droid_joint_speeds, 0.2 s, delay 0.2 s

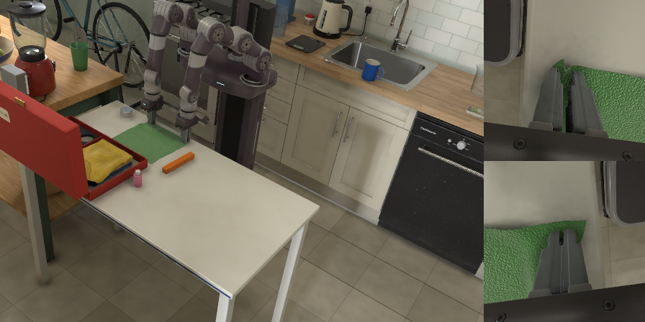R joints -15 47 11 110 -1 13 -75, 411 -98 814, 0 0 -100, -100 -1 0, 2. L joints -13 49 5 115 0 10 -76, 409 105 814, 1 0 -100, 100 1 1, 11. Torso joints 706. Base. Camera 1836 1296 2048, -69 -43 -58, -60 79 12

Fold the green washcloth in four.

[0.01, 0.04, -0.01, -0.06, 0.03, 0.04, -0.03, 1.00, 0.01, 0.02, 0.00, -0.02, 0.02, 0.00, -0.03, 0.95, 0.000, 0.000, 0.000, 0.00]
